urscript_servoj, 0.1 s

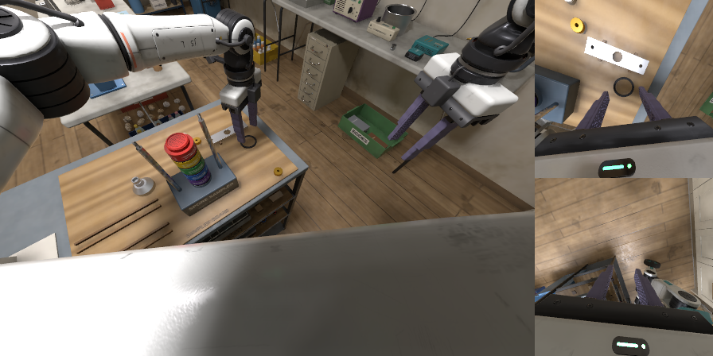R joints 117 74 -109 117 -80 94 -53, 378 -350 161, 0 0 -100, -100 -8 0, 50. L joints 95 2 -107 56 -76 79 -69, 556 15 67, 0 0 -100, 86 -51 0, 70. Torso joints 374. Base. Head -6 60. Camera 136 -7 485, 49 -5 -87, -10 -99 0
servoj([2.0498, 1.2998, -1.9023, 2.0480, -1.3988, 1.6331, -0.9203]) # right
rq_move(155) # right
servoj([1.6577, 0.0404, -1.8707, 0.9851, -1.3309, 1.3792, -1.2031]) # left
rq_move(116) # left
set_torso([0.374])
set_base([0.000, 0.000, 0.0000])
set_head([-0.1012, 1.0509])

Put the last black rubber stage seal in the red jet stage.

servoj([1.6310, 0.0388, -1.8787, 0.9786, -1.3461, 1.3577, -1.2315]) # left
set_base([0.000, 0.000, 0.0002])
